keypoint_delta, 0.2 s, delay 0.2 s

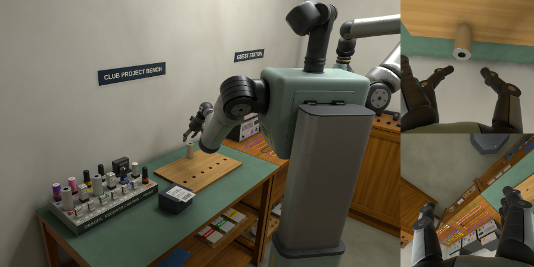R 654 345 1366, 0 100 0, -99 0 -14, 126, tips 0 -75 145, 23 74 147, 0 74 147, -23 74 147. L -39 688 1583, -38 87 32, -65 0 -76, 52, tips 0 36 145, 23 -102 129, 0 -34 146, -23 -101 131. Base. Camera 845, 1 38 92, 100 -4 0

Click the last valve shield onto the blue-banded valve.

R500500499 L508523510498501498505500504t500500500i500500500m500500500r500498498 B500500500
